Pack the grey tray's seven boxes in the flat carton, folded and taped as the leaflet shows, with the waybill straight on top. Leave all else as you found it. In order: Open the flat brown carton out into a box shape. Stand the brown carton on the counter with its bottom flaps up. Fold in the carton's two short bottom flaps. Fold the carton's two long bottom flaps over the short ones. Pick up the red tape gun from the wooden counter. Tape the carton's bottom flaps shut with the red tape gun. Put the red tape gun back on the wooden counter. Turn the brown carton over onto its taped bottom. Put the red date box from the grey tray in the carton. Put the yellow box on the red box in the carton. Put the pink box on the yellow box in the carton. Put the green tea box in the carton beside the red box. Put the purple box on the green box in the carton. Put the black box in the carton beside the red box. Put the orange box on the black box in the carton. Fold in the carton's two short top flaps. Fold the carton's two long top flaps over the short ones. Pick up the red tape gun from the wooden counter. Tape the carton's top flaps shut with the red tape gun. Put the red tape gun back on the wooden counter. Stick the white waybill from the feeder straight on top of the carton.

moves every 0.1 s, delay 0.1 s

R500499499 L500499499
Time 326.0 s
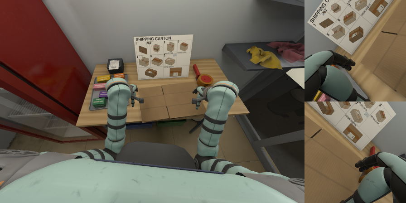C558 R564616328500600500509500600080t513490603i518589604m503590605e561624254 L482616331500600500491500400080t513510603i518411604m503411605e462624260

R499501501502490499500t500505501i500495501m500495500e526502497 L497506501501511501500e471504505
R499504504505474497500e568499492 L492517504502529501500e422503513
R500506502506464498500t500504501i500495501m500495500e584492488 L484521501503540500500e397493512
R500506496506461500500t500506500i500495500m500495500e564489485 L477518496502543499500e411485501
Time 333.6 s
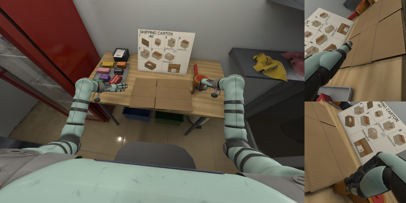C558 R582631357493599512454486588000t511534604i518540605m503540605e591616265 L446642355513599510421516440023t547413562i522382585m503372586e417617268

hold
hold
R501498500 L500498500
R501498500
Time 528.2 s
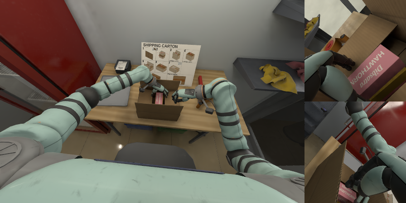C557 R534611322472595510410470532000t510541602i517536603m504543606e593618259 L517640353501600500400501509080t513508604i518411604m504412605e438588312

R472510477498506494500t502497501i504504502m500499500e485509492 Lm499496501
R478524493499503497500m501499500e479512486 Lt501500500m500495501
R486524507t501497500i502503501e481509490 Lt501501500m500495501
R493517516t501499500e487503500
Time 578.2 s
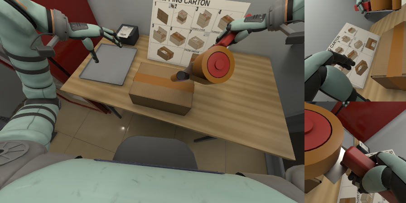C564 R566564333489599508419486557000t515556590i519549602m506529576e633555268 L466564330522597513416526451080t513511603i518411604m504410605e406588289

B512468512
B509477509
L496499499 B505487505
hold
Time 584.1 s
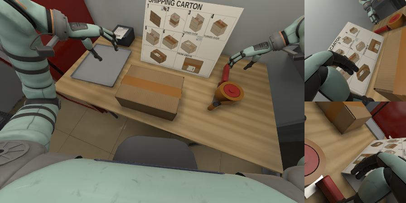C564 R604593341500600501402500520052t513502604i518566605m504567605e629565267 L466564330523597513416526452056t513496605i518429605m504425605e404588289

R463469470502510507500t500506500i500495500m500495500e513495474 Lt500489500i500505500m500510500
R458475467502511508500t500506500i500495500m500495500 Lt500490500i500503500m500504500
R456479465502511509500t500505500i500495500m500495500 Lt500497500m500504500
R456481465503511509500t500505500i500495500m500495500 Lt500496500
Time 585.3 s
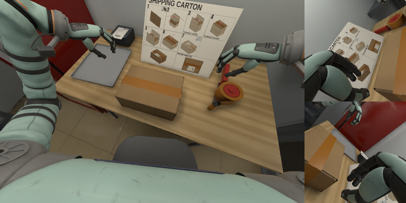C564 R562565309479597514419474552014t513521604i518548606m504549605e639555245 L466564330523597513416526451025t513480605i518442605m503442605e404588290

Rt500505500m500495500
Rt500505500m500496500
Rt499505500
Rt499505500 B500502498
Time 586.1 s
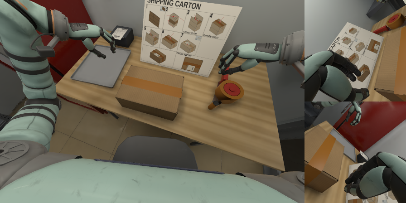C564 R561566309478596514419473552000t513532605i518542605m504542605e636555245 L465564330522597513416525451025t513480604i518442605m503442605e401588289

Rt501509496i499493497m500497498 B497554466
Rt503520490i498486493m500493496 B497559463
Rt504527486i497481491m501491495 B497560463
Rt503518492i498488494m501495497 B497559463
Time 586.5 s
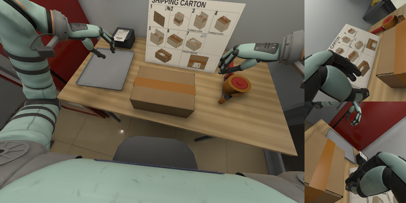C564 R561565309479597515419474552000t512536604i518541605m503540604e640555245 L466564331523597513417526451025t513480604i518442605m503442605e405588290

Rt502507497i499494497m500498499 B497554466
Rt500498500i500499500m498501501 B498545472
B498535479
Ri500499500 B499522486
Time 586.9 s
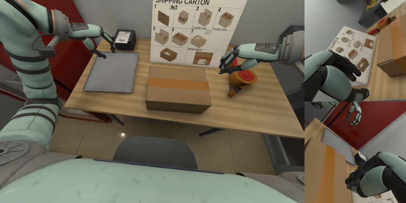C564 R562565309479597514419474552000t512537603i518542605m504540605e641555245 L466565331523596513417526452025t513480604i518442605m503442605e406588290

B499509494
hold
hold
hold
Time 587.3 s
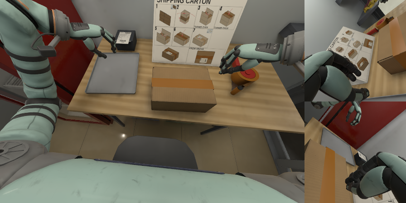C564 R562565309478597514419474552000t512536603i519542606m503541605e640556244 L466564330523597513416526452025t513480604i518442605m503442605e405588290

hold
hold
Rm500499499
Ri500498499
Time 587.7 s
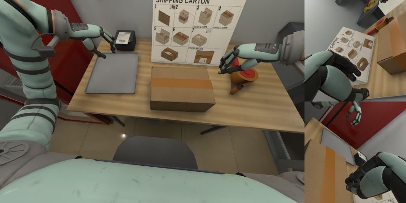C564 R562565309478597514419474552000t512535603i519542606m503541605e639555245 L466564330523597513416526451025t513480604i518442605m503442605e405588290

hold
hold
L497503522514506509500
L494509544528513519500e534513515
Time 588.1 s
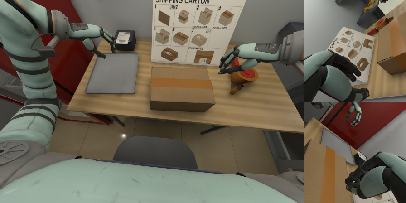C564 R561565309478597514419474552000t512535603i519542605m503540605e639555245 L466564330522597513416526451025t513480604i518442605m503442605e404588290

L493514549532515525500e542517514
L493516546531515528500e542518509
L491518541529515530500e539518504
L490520537527516531500e536517499
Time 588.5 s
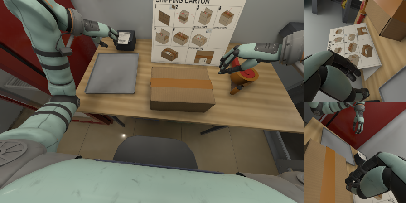C564 R561565309478597514419474552000t512535603i519542605m503540605e639555245 L462570352498586551402510480025t513480604i518442605m503442605e420594295

L490521534525516533500
L491522531523516534500
L491523527521516535500
L492524524519516536500
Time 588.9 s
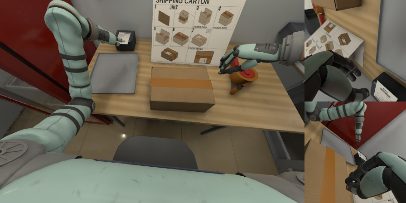C564 R561566309478597514419474552000t512535603i519542605m503540605e639555245 L458579369481555581406466501025t513480604i518442605m503442605e431601294

L494524522517517537500
L495524519516518538500e485504491
L497525516514518538500e483502491
Ri499498500 L499525514512518537500e481499493
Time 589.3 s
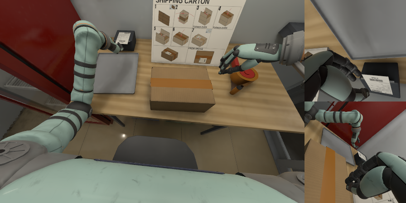C564 R561565309478597514419474552000t512535603i519542605m503540605e639555245 L455587379482525595434425507025t513480604i518442605m503442605e426603289

L501526512511519538500e481496495
L502525509509518536500e484495496
Rt501502500 L501515504505511522500
L499505500
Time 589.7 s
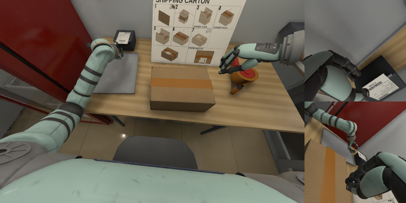C564 R561565309478597514419474552000t512535603i519542605m503540605e639555245 L457599386505501600493400501025t513480604i518442605m503442605e419602287

L499500499
L500499499500500500500
hold
L500499501
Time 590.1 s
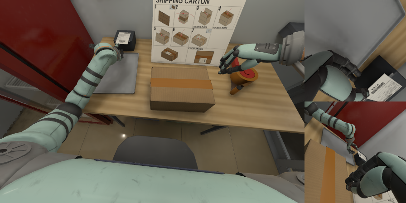C564 R561565309478597514419474552000t512536604i519542606m503540605e639555245 L457601386508500600500400500025t513480604i518442605m503442605e418602287

L500500510
Rt500501499 L501502519
L501502521
L501501519
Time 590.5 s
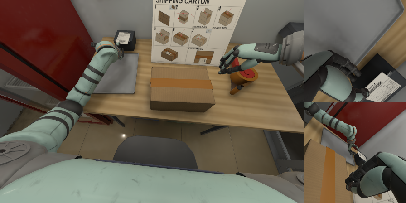C564 R561565309478597514419474552000t512536603i519542606m503541605e639555245 L457602391508500600500400500025t513480604i518442605m503442605e419600290

L501499517
L500498514
L500498508
hold
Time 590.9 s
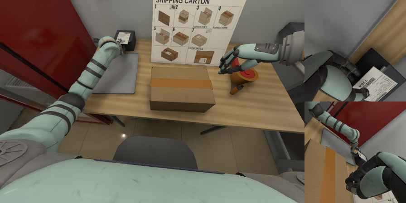C564 R561565309478597514419474552000t512535603i519542605m503540605e639555245 L458603399508500600500400500025t513480604i518442605m503442605e422596295

hold
hold
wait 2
L499499500
hold
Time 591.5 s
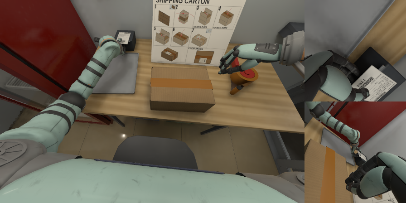C564 R561565309478597514419474552000t512535603i519542605m503540605e639555245 L458603400508500600500400500025t513480604i518442605m503442605e423596295

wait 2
Lt500495500i500505500m500504500
hold
Li500505500m500504500
Lt500496500i500505500m500504500
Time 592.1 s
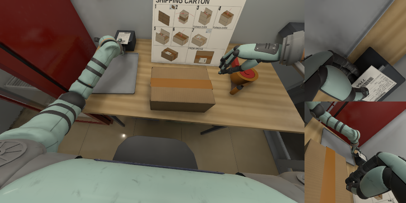C564 R561565309478597514419474552000t512535603i519542605m503540605e639555245 L458603400508500600500400500020t513477604i518445605m503444605e423596295

Lt500497500i500505500m500504500
Lt500497500i500505500m500504500
Lt500496500i500505500m500505500
Li500505500m500505500
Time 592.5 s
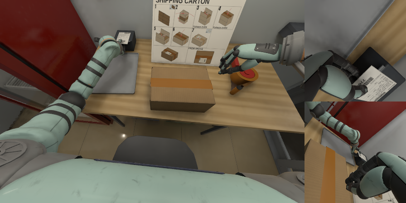C564 R561565309478597514419474552000t512535603i519542605m503540605e639555245 L458603400508500600500400500011t513473604i518450605m503449605e423596295

Lt500496500i500505500m500505500
Lt500496500i500506500m500505500
Lt500496500m500505500
Lt499496500
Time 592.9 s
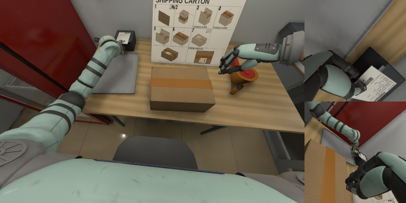C564 R561565309478597514419474552000t512535603i519542605m503540605e639555245 L458603400508500600500400500001t513469604i518456606m503454605e423596295

Rt501502500 Lt500499499m501500499
Lt500497498i500503498m501500499
hold
Lt500495499i499504499m500502500
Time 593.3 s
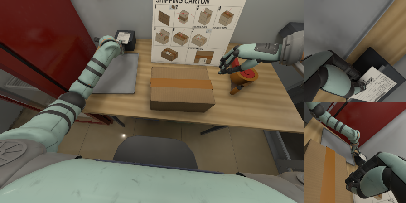C564 R561565309478597514419474552000t512536603i519542606m503540605e639555245 L458603400508500600500400500000t513468604i518458605m504456605e423596295

hold
R500499500 L499494498
R501501504 L500486497
R502502507500500499500 L500476494
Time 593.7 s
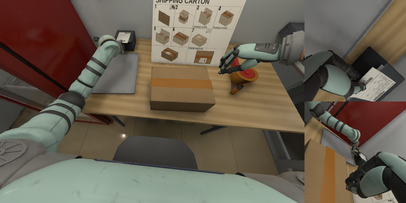C564 R562566309478597514419474552000t512536603i519542606m503540605e639555245 L458602400508500600500400500000t513468604i517457606m504457605e423595295

R502501507 L499467488e498496503
R501501506500499499500 L500463481500503501500e495497501
R501501507 L505462472499507502500
R501501507499500500500 L511467462497513503500
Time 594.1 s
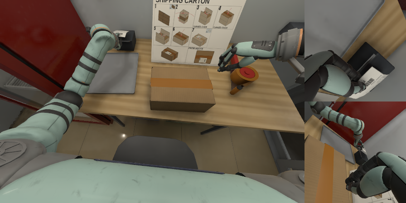C564 R562567313479597514418475551000t512536603i519542606m503540605e638556247 L458589395510500600501400500000t513467605i517458605m504457605e421594296

R502502507499500499500t500501499 L517475455496520504500
R502502507 L521481451495524506500
R501501507 L523483450495526506500e483491496
R501502507 L527484452494526506500e488489500
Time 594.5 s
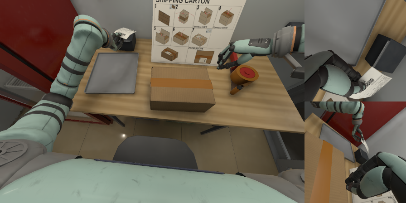C564 R564568317480597512418476551000t512535603i519542605m503540605e638557250 L467578373540509591509401505000t513467605i517458605m504457605e412591293

R502501508500500499500 L532486455494527506500
R503501507 L538489459494528506500
R502502507500500499500 L543492465494529507500
R502502508 L547494469493529507500e519484522
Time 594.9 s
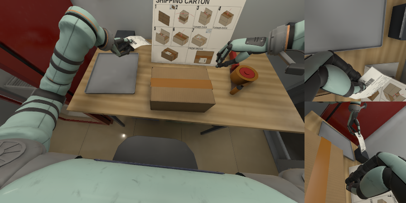C564 R565570320481597512417477551000t512535603i519542605m503540605e637559253 L481574356567519571520402507000t513467605i517458605m504457605e409585295

R502502507 L550496472493529506500
R502501507500499499500 L552497473494529506500
R502501507499499499500 L552497474494528507500
R502501507 L552497474494528506500t501496499i500503499m500503499e543485521
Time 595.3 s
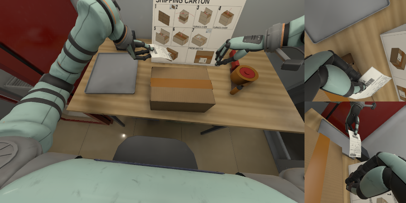C564 R565571324482598511417478551000t512535603i519542605m503540605e635560256 L503573343588532535533406505000t513467605i517458605m504457605e419578305

R501501506 L552497474494528506500e548486518
R501501505 L540497479495522505500
L518497489
L503498496500503500500
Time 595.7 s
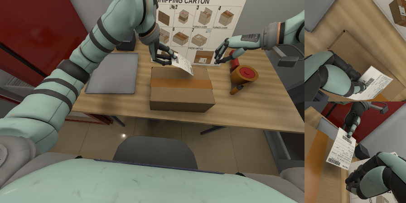C564 R566572327482598510416479551000t512535603i519542605m503540605e634561258 L525572331590543495543410498000t513468605i517458605m503458605e436571313

R497497498500500499500
hold
hold
R489507500t501502500 L503509499
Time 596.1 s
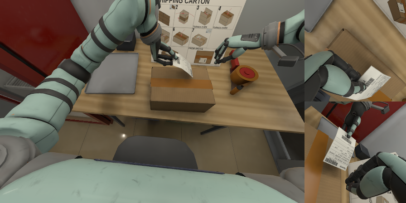C564 R566572327483598510416480551000t512535603i519542605m503540605e634561258 L526572331590543495542410497000t513468605i517458605m503458605e438571313

R478515501 L506520499
R473517501 L505521499
R473516500 L502517499
R474517499 L500514499
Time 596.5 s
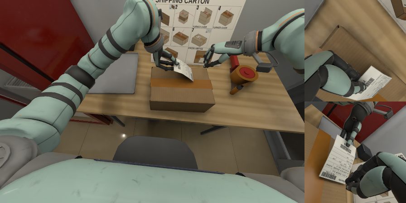C564 R557579328483598510416480551000t512536603i519542605m503540605e632564262 L528580330590543494542410497000t513468605i517458605m503458605e439576311

R475518500 L499511498
R480520500 L499506498
R485521499
R491517499e493518500
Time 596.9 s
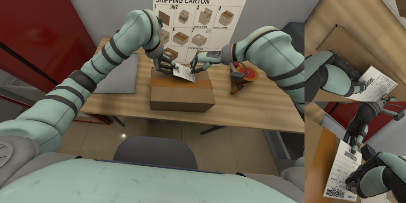C564 R548588328483598510416480551000t512536603i519542605m503540605e628571267 L528585330590542495542409497000t513468605i517458605m503458605e439580309

R497512499
R499506499
Rt501506497i499494497m500498499
Rt503519490i498484492m501493496
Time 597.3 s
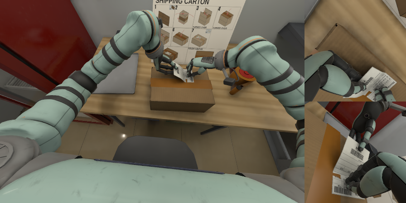C564 R547592329482598511416479551000t512537603i519543606m503541605e626576267 L528585331590543495542410497000t513468605i518458605m503458605e439581310

Rt505530481i497476486m501489493
Rt506530481m501489493
hold
Ri498480487 Lt500497499i500501499m500501499
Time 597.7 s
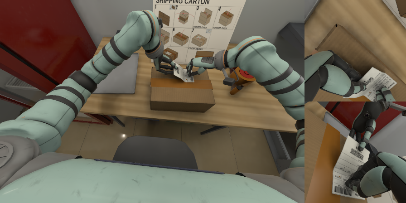C564 R547593329482598511416479551000t511540602i517538604m504540604e626576267 L528585331590543495542409497000t513468605i517458605m503458605e439580309

Lt500499500i500499500m500501500
Lt500501500m500499500
Lt500502500i500499501m500498500
Lt500503500i500498501m500497500
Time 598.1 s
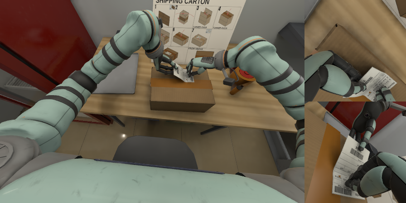C564 R547593329482598511416479551000t511541602i517537603m504540604e626576267 L528585331590543495542409497000t513469605i518457605m503457606e439580309

Rt505522487i499485492m500492496 Lt500504500i500497500m500497500
Rt503515492i500490495m500494498 Lt500508500i500488499m500491500
Rt502507496i501495499m499497500 Li500484499m500491500
Rt500500499i502500500m497500501 Lt500504500i500483498
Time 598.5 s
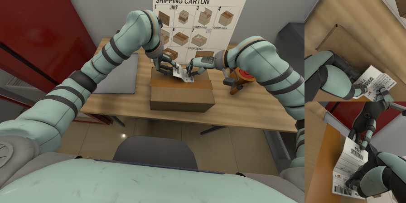C564 R547593329482598511416479551000t510540602i516538604m504541604e626576267 L528585331590543495542409497010t513474605i517452606m503451605e439580310

Rt501496500i504503502m499502502 Li500488497m500496500
Rt499496500m499502502 Li500498500
Rm499503502 Lt500499500i500505501
hold
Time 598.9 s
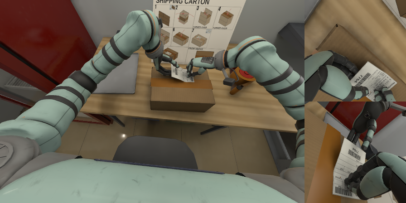C564 R547593329482598511416479551000t511538601i520540605m503540604e626576267 L528585331590542495542409497022t513477605i518439604m503445605e439580310

hold
Rt500498500
Li500501500
hold
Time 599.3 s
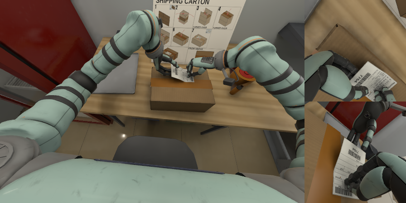C564 R547593329482598511416479551000t511537601i520539605m503540604e626576267 L528585331590542495542409497018t513476605i517444605m503445605e439580310

hold
L500499500
hold
L500499501
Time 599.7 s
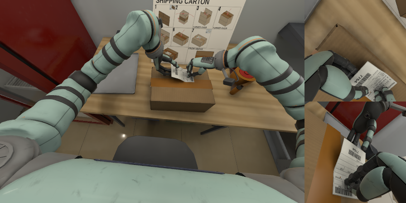C564 R547593329482598511416479551000t511536601i520539605m503540604e626576267 L528585331590542495542409497018t513476605i517445605m503445605e440580310

hold
Lm501500500
hold
L499499499
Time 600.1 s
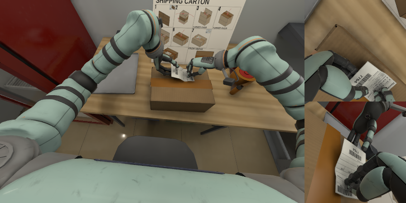C564 R547593329482598511416479551000t511536601i520540605m503540604e626576267 L528585331590542495542409497018t513476605i517445605m503445605e440580310

L493500499
L487500500
L483499501e488505497
L481498501m499500500
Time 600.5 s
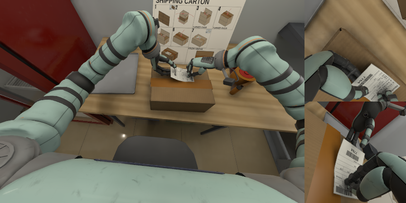C564 R547592329482598511416479551000t511536601i520540605m503540604e626576267 L524585331590542495542409497018t513476605i517445605m504445605e437581309

L479497500
L477494501
L474483501
R500500499 L472471501
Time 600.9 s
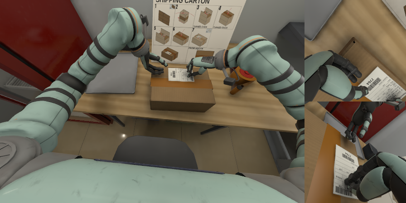C564 R547592329482598511416479551000t511536601i520540605m503540604e626576267 L516584331590542495542409497018t513476605i517445605m503445605e429581307

R498494499 L471466501
R494489500 L470466501
R483490500 L469465501
R473496500 L471467500
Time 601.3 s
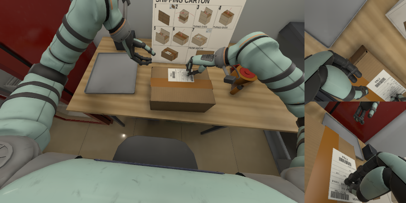C564 R545590328483598510416480551000t511536601i520540605m502542606e625574268 L503571332590543495542409497018t513476605i517445605m503445605e418570308

R479505500t501505499i499498499m501498499 L482479499
R492511499t503518492i498488495m501493496
R499508499t504522489i498486493m502491495
R501502499t503513493i499491496m501494497
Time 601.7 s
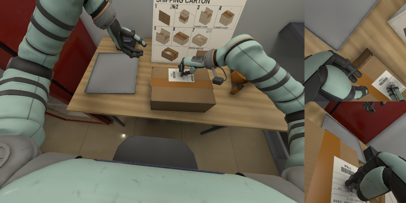C564 R538592329483598511416480551000t509538600i516536603m502541605e622577273 L496562332590542495542409497018t513476605i517445605m503445605e412562307

R499495500t504505497i504500500m501497499
R493489500t503497500i505506502m501500500 L500499500
R481490500t502496501m501500500
R473496500
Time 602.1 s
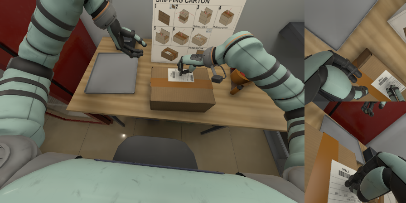C564 R536590329483598510416480551000t509538600i518536603m502542605e620575274 L496562332590543495542410497018t513476605i517445605m503445605e412562307

R480505500i502505502m501499500
R492511499
R499507498
R501499498i500501500
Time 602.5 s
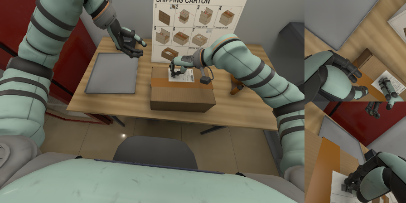C564 R529592330483598511416480551000t510535601i520541605m503542605e616577279 L496562332590542495542409497018t513476605i517445605m503445605e412562307

R504482498t500505498i499496498m500497499e501493503
R510464499t502518491i497486494m501492496
R522459498t504529483i496480489m501488493
R533463496t503522487i498484491m501490494
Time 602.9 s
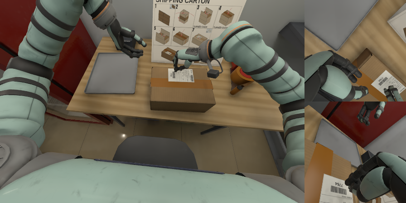C564 R532582329483598511416480551000t510538600i517538604m502541605e617573280 L496562332590542495542409497018t513476605i517445605m503445605e412562307

R542468496t503515493i502491496m501492496
R547473496t502506497i503500500m499494497
R548475497t501498500i504505502m497497498e521485473
R545476497t501495501i505506502m500498499e516487476
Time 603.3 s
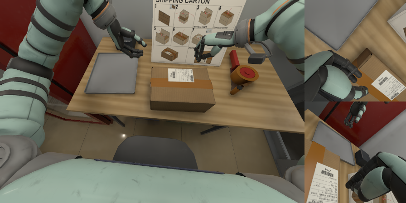C564 R550569328482598511416479551000t508539600i517535603m503543606e627562271 L496562332590542495542409497018t513476605i517445605m503445605e412562307

R528485498
hold
R500499499i501505502
hold
